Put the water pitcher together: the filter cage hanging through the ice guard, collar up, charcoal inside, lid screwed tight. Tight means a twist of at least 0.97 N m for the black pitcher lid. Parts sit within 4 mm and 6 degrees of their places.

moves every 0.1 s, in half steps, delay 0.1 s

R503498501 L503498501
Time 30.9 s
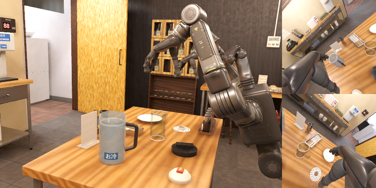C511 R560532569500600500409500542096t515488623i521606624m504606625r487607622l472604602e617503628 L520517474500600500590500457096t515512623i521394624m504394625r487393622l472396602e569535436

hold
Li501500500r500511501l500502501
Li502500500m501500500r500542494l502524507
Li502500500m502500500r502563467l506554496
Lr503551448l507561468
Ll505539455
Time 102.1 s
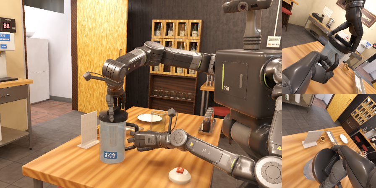C511 R470567487501600498495503600096t512482620i523611620m506613622r488610620l472606601e511503528 L497587485466529589594500535009t515465624i524442625m501440624r490457556l478458551e595580400

Lm503514494
Li497516493m500517491
hold
R504500498t500512503i498489504m500491502r500495502
R505500497500502500500t499500500i500500501m501500500r501500500
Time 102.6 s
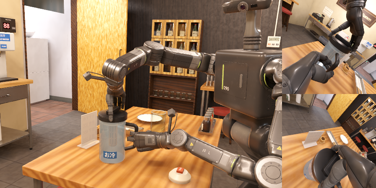C511 R470567487501600498494502600096t514482620i522612620m505613622r488610620l472606601e511503528 L497588485466530589594500535009t517465624i525441625m506440625r490457556l478458551e595580400

R505500496500500500500t500499499i500501499m500501499r500501499l500501499
R505500496500498500500t500498499i500500499m500501499r500501499l500502499
R504500498500482500500t501498499i499500499m499501499r499501499l500504497
R504500498498458501500t501497498i499501498m499502498r499502499l500504497 Lt505468484
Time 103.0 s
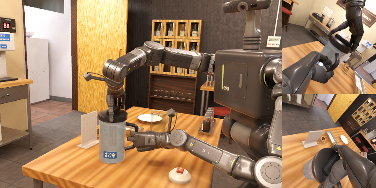C511 R470567486501600498489502599096t514479619i524615618m505616621r488612619l472606601e511502528 L496588486466530589594500535010t517465624i525441625m506440625r490457556l478458551e595580400

R502498499498432501500t500493495i498508494m499507494r500508495l500509493
R502498499500410500500t500493495i498510493m499505496r500508495
R502496499500396500500t498496497i498510493r500507495
R504498498500390500500t501499499i499502499l499504496
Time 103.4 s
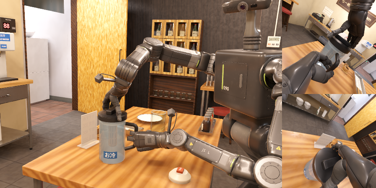C511 R470567486503600499435503576096t514472614i521625611m504621616r488620614l473613596e510497539 L496588486466530589594500535010t517465624i525441625m506440625r490457556l478458551e595580401

R504498500500400500500t501501500i500497503l499504496
R504496500498418501500i501495504
R504496498498444501500
R502496499500474500500
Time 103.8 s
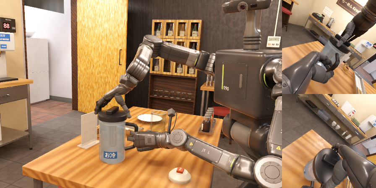C511 R471567486503600500403502525096t515473614i521621614m504621616r488622613l472615595e511494554 L496588486466530589594500535010t517465624i525441625m506440625r490457556l478458551e595580400

R502498499i500499501
hold
hold
R500498504498504501500t500503502i500497502m500497502r500496502l499497502
